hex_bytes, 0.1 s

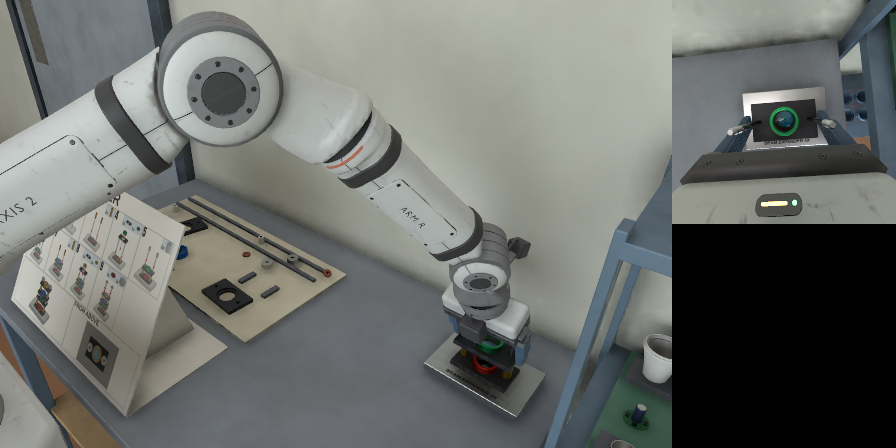R 238 552 585, 28 91 31, 75 0 -67, 94. Base. Camera 629, 0 51 86, 100 0 0

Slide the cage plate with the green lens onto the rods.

80780980880C7F080B01F800800800
